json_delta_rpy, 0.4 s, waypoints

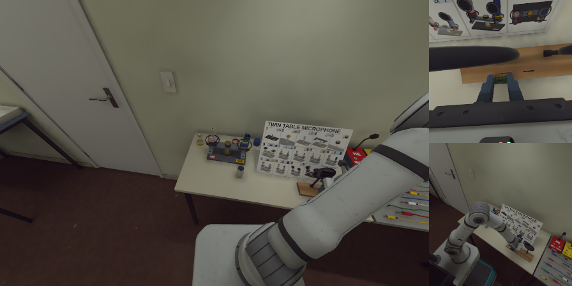R 332 -381 65, 25 -4 -97, -16 -99 0, 23. Base. Camera 4 150 739, 69 0 -72, 1 -100 0

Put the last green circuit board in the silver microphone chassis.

{"arm": {"position": {"x": 28.0, "y": 139.5, "z": 37.4}, "rotation": {"roll": 0.5, "pitch": 0.5, "yaw": -0.6}, "grip": 0.18}}
